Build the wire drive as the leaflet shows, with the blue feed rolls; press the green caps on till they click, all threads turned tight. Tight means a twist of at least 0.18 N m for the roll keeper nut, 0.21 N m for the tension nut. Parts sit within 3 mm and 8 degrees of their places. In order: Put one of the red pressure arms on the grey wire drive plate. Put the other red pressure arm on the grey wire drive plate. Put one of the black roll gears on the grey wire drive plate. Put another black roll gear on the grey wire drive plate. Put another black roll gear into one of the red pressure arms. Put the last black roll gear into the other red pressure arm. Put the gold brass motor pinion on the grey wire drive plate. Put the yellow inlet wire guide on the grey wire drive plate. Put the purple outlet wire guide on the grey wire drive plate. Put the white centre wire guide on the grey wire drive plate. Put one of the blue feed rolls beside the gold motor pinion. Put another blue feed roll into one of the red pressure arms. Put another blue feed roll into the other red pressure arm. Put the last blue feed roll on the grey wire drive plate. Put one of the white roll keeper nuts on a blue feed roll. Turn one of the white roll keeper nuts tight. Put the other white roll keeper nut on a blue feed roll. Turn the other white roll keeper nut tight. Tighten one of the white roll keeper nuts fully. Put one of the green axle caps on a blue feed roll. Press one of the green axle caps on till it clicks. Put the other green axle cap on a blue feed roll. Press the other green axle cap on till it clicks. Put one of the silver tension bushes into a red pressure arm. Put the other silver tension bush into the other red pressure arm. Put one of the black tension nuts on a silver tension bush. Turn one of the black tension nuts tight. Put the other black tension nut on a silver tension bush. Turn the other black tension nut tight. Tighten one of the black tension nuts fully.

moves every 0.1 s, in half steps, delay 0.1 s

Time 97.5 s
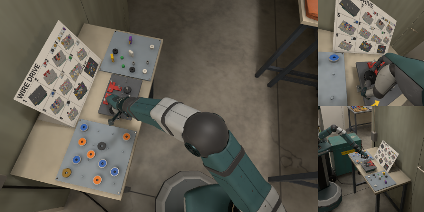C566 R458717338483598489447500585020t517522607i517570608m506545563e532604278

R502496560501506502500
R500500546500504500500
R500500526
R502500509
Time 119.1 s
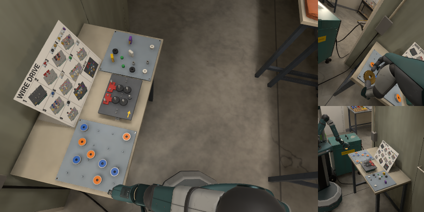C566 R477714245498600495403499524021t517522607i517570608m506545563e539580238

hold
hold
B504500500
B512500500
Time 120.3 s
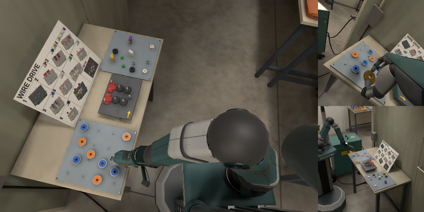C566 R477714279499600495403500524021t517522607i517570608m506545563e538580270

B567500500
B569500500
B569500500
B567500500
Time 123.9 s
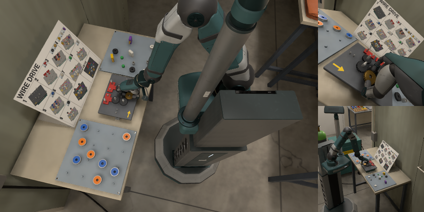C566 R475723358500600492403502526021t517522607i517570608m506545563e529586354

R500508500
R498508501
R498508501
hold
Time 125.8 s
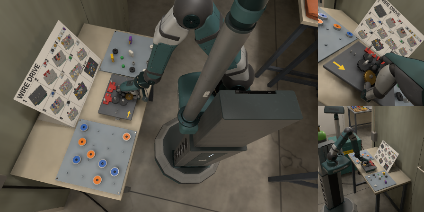C566 R475725358500600492403502526026t516518607i516575607m506543570e527588355

hold
hold
R500480500
R500462500m500500501
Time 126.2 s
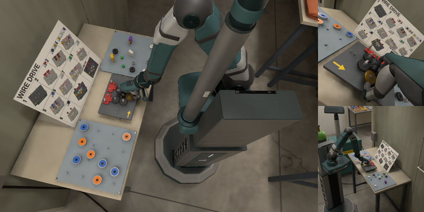C566 R475725358500600492403502526027t516518607i516576608m506543574e527588355

R502472499
hold
R498500501
hold
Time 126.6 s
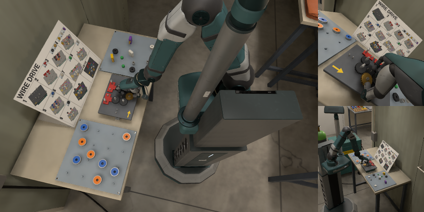C566 R475720358499600492403501526027t516518607i516576608m506543574e532584354

hold
Rt501499504i499503506
Rt502491512i498512514
Rt501481516i499523516
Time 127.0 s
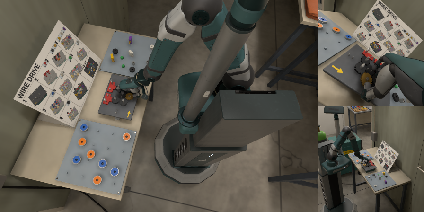C566 R474720358499600492403502526027t516517608i516576609m506543574e532584354

Rt499474512i500525509
Rt501479505
Rt499489500
Rt499496499
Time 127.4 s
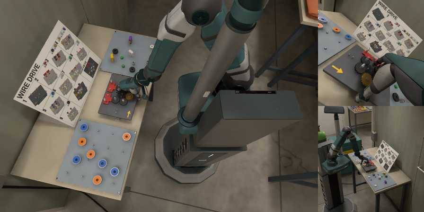C566 R474720358499600492403502526067t517492624i515604624m506543574e532584354

hold
R500496500t498506501i500490502
R497476510506494501500t499512501i500483502
R492458522511490501500i500484501
R482458548516490500500t500512500i500489500
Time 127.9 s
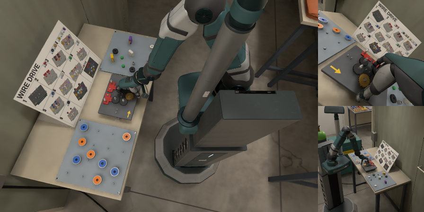C566 R474717359499600495403500523056t515497625i515593626m506543574e534583354

R472468574518492501500t500511500i500490500
R466484589521492501500t500512500i500488500
R465496594521492501500t500512500i500489500
R465506594523492500500t500510500i500488500
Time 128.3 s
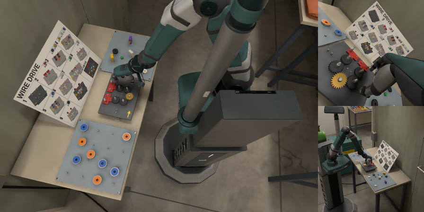C566 R467711376499600509401497516036t515510625i515579626m506543574e537581358

R463512595523490500500t500510500i500494500
R465516597524490499500t500509500i500494500
R466520596524488499500t500502500i500497500
R468522592524488499500t501508498i502486497m500500499
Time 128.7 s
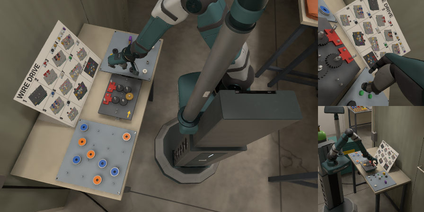C566 R459714397498597526400496508020t515522625i515570626m506543574e532586366

R468524589523488497500t500504500i500498500m500501500
R472522581520490497500t501510498i501491498m500500499
R476520570519490498500t501519495i502485495m500500497
R479518555516492498500t499499501i499504501m500500501
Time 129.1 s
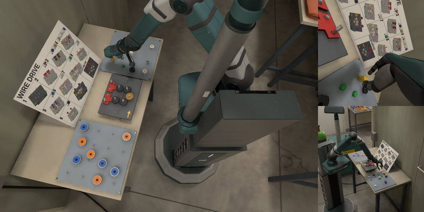C566 R453718414498592539400498500011t516527624i516563625m506544574e526595375

R485514542512494498500t499494502m500500501
R493508523i498513503
hold
hold
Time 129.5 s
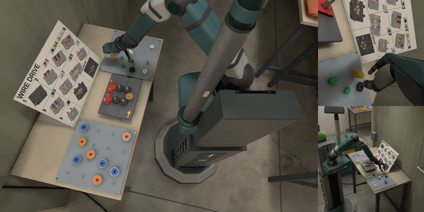C566 R449721423498588547400500495013t515527624i515566625m506543574e523600379

hold
R500472500
R500442500502498499500
R502418499
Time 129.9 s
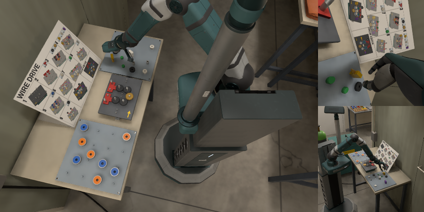C566 R449717423497588547400500495014t515526625i515567625m506543574e524599378

R500406500
R498400501500500500500
R496408501
R493478501500498500500
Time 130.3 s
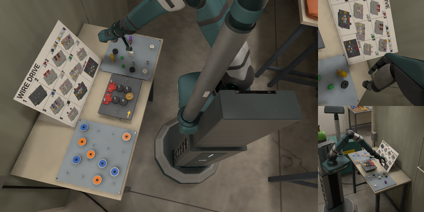C566 R449696423497588548400500494014t515526625i515567625m506543574e533588373

R488556502
R488596504502498499500
R492604503503498500500
R497598500
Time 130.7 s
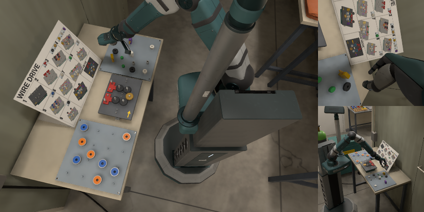C566 R446708424497588548400501493014t515526625i515567625m506543574e529592375

R499590498
R499576498
R499562498
R500544497501498502500
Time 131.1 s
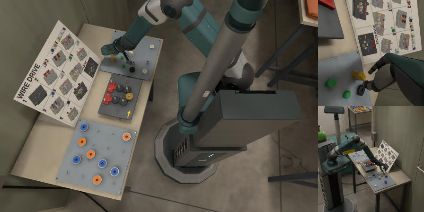C566 R446725424497587549400500493014t515526625i515567625m506543574e520604380

R500530497
R500516500
R500506500500500500500
R502500499
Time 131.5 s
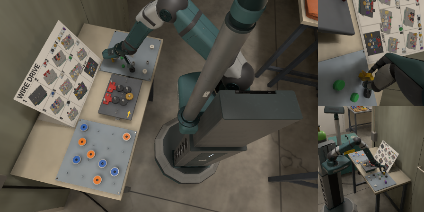C566 R446732424496587549400500492014t515526625i515567625m506543574e517609381

Rt500506500i500495500
hold
Rt500506500i500495500
Rt500505500i500495500
Rt500505500i500495500
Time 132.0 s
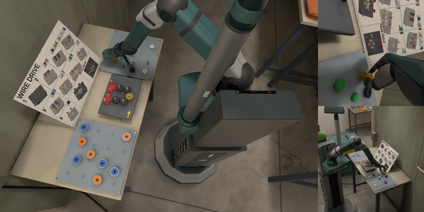C566 R446732424496587549400500492006t515532625i515563625m506543574e517609381

Rt500505500i501495500
Rt500503499i500497499
Rt501504498i501496498m500500498
Rm500500497
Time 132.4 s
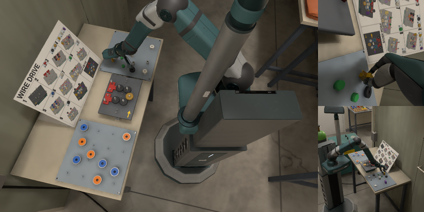C566 R446732424496587549400500492003t515534625i516560626m506543574e517609381

Rm500500497
Rt500504499m500500497
hold
hold
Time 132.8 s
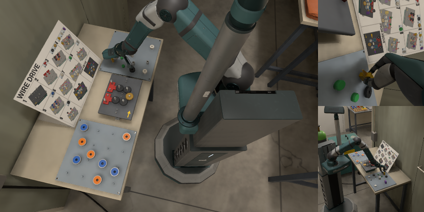C566 R446732424496587549400500492002t516534624i516560625m507544571e517609381

R500498503490510500500
R498498504479520499500
R498498504476524499500m500500498
R498498504477524500500
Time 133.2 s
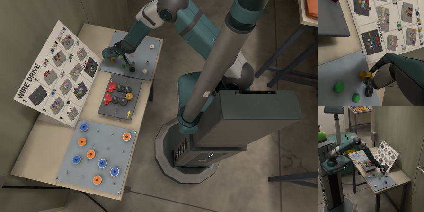C566 R446732424500591542400500499002t515534624i516560625m507544570e517609382

R499498506477526503500
R501498504478526505500
R500498503480526503500
R500498503481526505500
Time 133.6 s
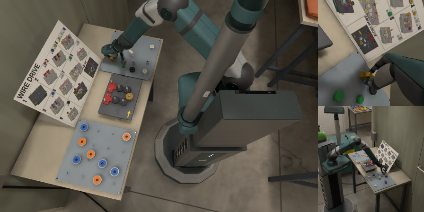C566 R446732424505597526402500519003t515534624i516560625m507544568e518609383

R501500504482526506500
R501500504482528506500
R501500504481528508500
R502500503483528508500
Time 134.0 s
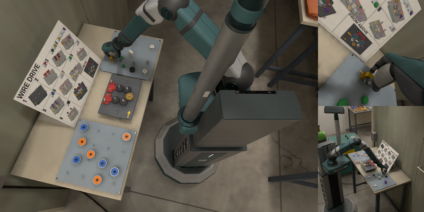C566 R446732424504599512407500536002t515534624i516560625m507544568e518610384

R502500503485526510500
R502500503485526510500
R502500503483528511500
R502500503484528512500
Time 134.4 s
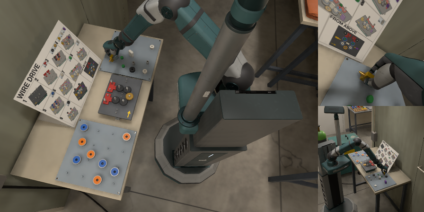C566 R446732424498600497418500557002t515534624i516560625m507544568e519610385

R504500502486526514500
R504500502486526514500
R505500503487526516500
R505502503487524516500t500503499i500498499
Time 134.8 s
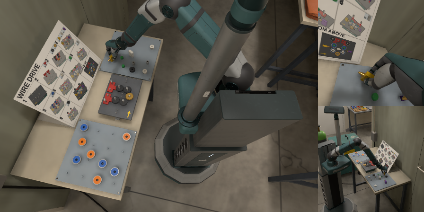C566 R446732424486598487432500573002t515534624i516560625m507544568e519609386

R503502500492514509500t500501500i500499500
Rt500499500i500501500
Rt500496500i500503500
R501500502500500500500i500503500
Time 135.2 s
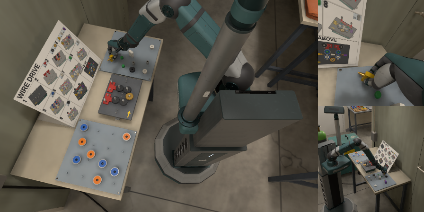C566 R446732424477596483440500580003t515534624i516561625m507544568e520610386

hold
Rt500498500m500500502
hold
Ri499501500m500501503
Rm500500502
Rm500500502
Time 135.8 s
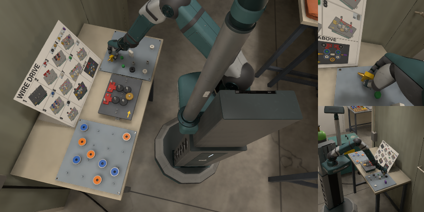C566 R446732425477596483440500580009t515530624i515564625m507544570e520610386

Rm499500502
R499498498502498499500m499500502
R499498498503494498500t500505500i500495500m500500503
Rm500500502
Ri501495500
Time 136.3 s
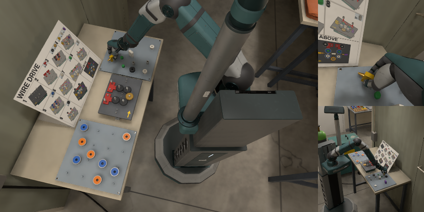C566 R446732424478596484439500579008t515530624i515564625m506544573e520609386

Rt500504500i501495500
Rt500502499i500497499
Rt500503499i500496499m500500498
R500500500t501505498i501495498m500500497
Ri501495499
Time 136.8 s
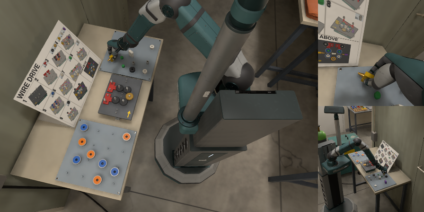C566 R446732424479596484438500579003t515533624i516559626m506544574e520609386

Rm500500497
hold
hold
R498484497501494494500t500505499m500500498
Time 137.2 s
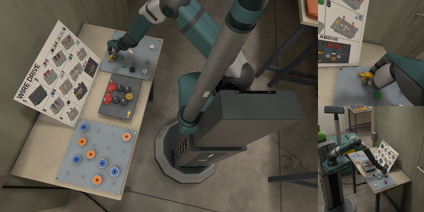C566 R446732424479596484438500579003t515534624i516559626m506544570e520609386

R495468494504488489500
R496464488506480485500
R497468480508474481500
R494474474507470479500
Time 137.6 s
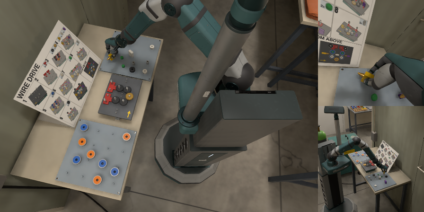C566 R446728424485598485433502575003t515534624i516559626m506544569e521606384

R495478471508470481500
R496480470508470481500
R495480468505468481500
R497482467505470481500
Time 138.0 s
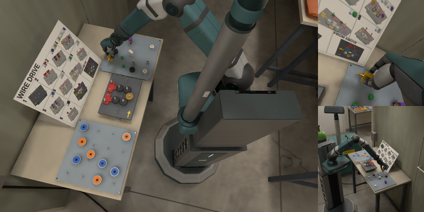C566 R446722417505599490418509556003t515534624i516559626m506544568e522603380

R498484468506470482500
R498484466505468483500
R498486466505468483500
R500486464505468483500
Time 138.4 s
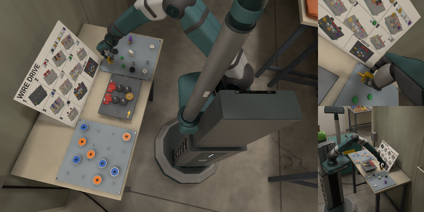C566 R446719412518598496409518538003t515534624i516559626m506544568e521601376

R501488466505468483500
R501488466503468485500
R501488466503468485500
R503490465503466485500
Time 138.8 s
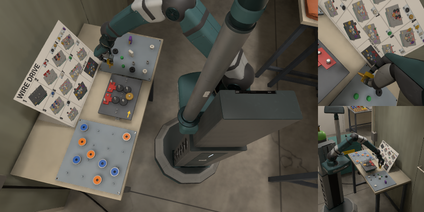C566 R446715404531595508405530513003t515534624i516559626m506544568e520600373

R504490463503466485500
R503488465502468486500
R503490465502468486500
R505492465502466486500
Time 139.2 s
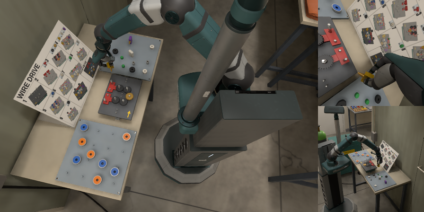C566 R447713396538590519409540490003t515534624i516559626m506544568e519599369

R505490465502466486500
R507490467500466487500
R507490467500466487500
R507492467500466487500
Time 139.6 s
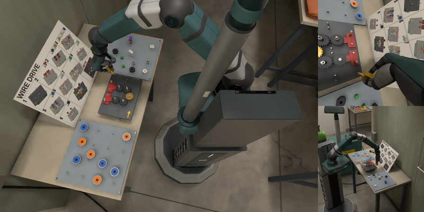C566 R449711389541586531420550467003t515534624i516559626m506544568e518599365

R507492467500466487500
R507492467500468487500
R508492468498468488500
R509492467498466488500
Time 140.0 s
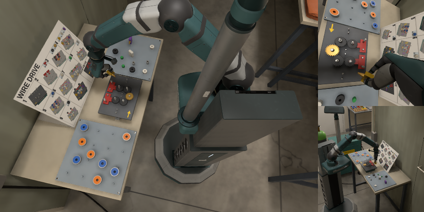C566 R450709383540583540434556450003t515534624i516559626m506544568e517599362

R509492467497466487500
R508492468497466487500
R509492470497466487500
R509492470496466488500t501504499
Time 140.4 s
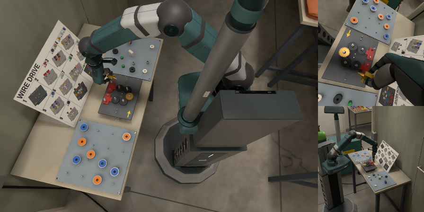C566 R452707376535579550457561433003t515534624i516559626m506544568e516599358

R509492470496466488500
R509494470496466488500
R510494471496466488500
R512494470496466488500
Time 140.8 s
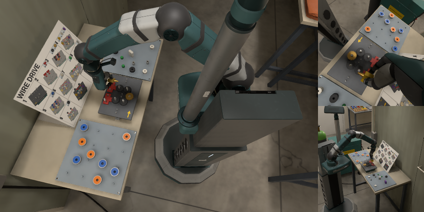C566 R454705369527578556482562423003t516534624i516559626m506544568e515600354

R510492471496468488500
R510494471494468487500
R510496471493466488500
R509496473493466488500
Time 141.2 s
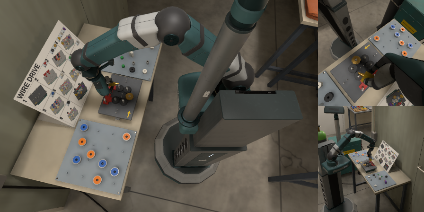C566 R456704363520578559508559419003t516534624i516559626m506544568e515600350

R509494473493466488500
R509496473493468488500
R509496475493470488500
R504498486494482492500
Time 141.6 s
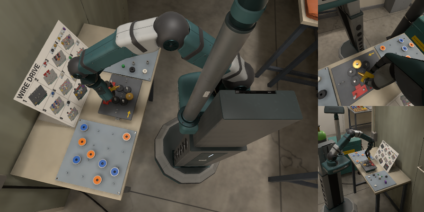C566 R457703356511580559534552422003t516534624i516559626m506544568e514601347

hold
R500500500500500500500
hold
R502498499499498498500
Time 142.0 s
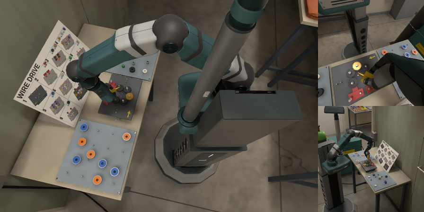C566 R458703354509581558542549424003t516534624i516559626m506544568e513601346

R504498489496486495500
R507498477493474491500
R508500471490468487500
R507500474489468486500
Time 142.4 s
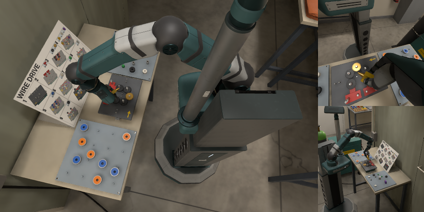C566 R458703352506583556552545428003t516534624i516559626m506544568e513602344

R506502475489468486500
R506504475489468486500
R506508475489468486500
R504512476489470486500
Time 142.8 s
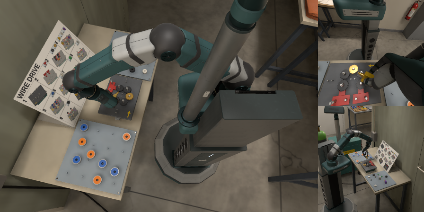C566 R459703346502587550573533440003t516534624i516559626m506544568e511605341

R504514479486470486500
R502518480486470486500
R502522483485472484500
R501528489485472484500
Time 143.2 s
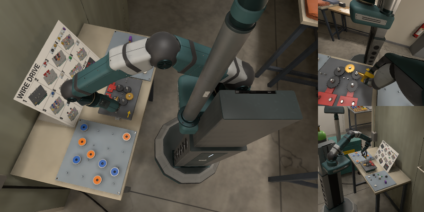C566 R460707340501591541588519456003t516534624i516559626m506544568e509609338

R498532494482474484500
R497530500483476485500
R498520501490486490500
hold
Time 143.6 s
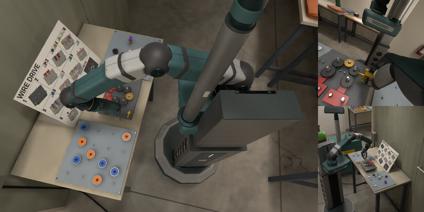C566 R460714338506595529596502474003t516534624i516559626m506544568e504618337

hold
hold
hold
R499500498499498496500
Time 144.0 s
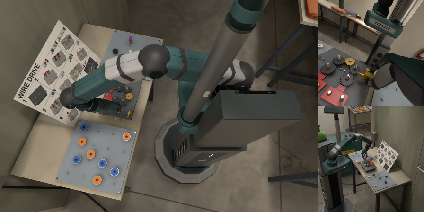C566 R460714338507596528597500476003t516534624i516559626m506544568e504619337

R499502498498496491500
R499506498
R502508499
hold
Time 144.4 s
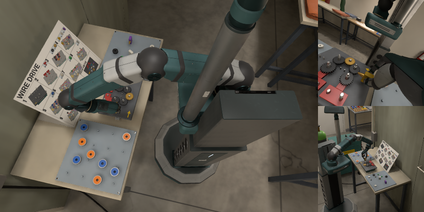C566 R460715338510596528597496477003t516534624i516559626m506544568e503622336

hold
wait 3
R501500502
R501504502
R500508500
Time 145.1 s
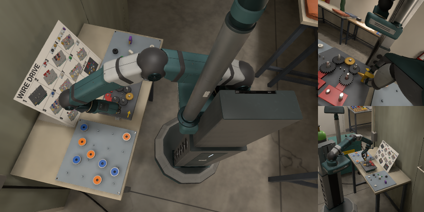C566 R460716338510596528597497477003t516534624i516559626m506544568e503623336

R500512500
R500512500
R500510500
R500510500
